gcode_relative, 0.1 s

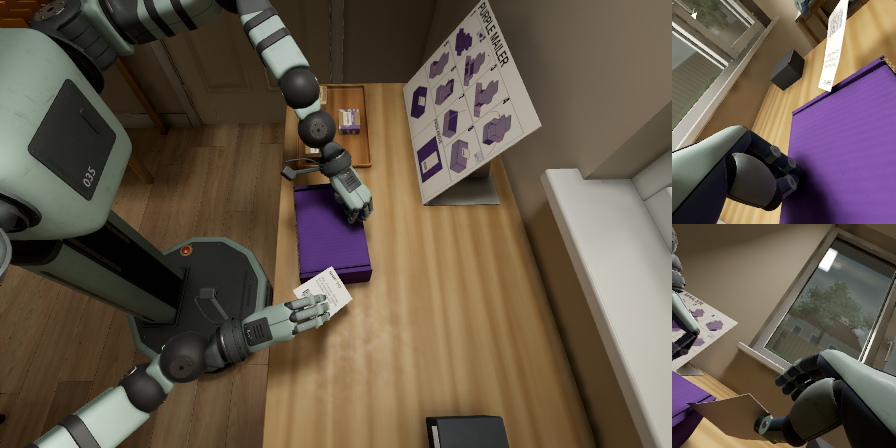R 486 -219 926, 69 42 -59, 66 -2 75, 37, tips 12 13 105, 17 63 105, 3 63 105, -11 64 102. L 564 -21 866, 9 -11 -99, -65 75 -15, 0, tips 11 -36 101, 20 -40 105, 2 -40 104, -11 -42 102. Base. Camera 526 -364 1476, 0 48 -88, 100 -1 0

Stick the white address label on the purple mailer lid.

T1 G91 G1 X0.5 Y-1.3 Z0.1 A0.0 B0.0 C0.0 S37.2
